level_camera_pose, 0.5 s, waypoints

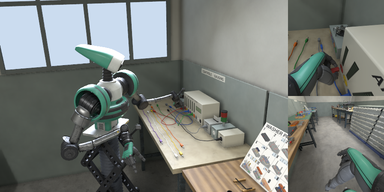R -60 759 1149, 56 80 -22, -37 1 -93, 72, tips 15 -12 123, 15 106 124, 6 43 74, -10 40 66, -22 39 60. L 328 790 2100, 58 81 8, 29 -11 -95, 5, tips 8 -38 121, 15 -69 125, 6 -45 62, -11 -43 56, -22 -41 51. Base. Camera 850, -1 30 95, 100 5 0
R485690537556580478463501407072t500500500i500500500m500500500r500500500l500500500 L582698775558581508529489405005t500500500i500500500m500500500r500500500l500500500 B500500500

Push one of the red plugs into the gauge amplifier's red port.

R485690537556580478463501407071 L573698775557581513523500403010t505507502i500504500m500500509r500502508l500501506
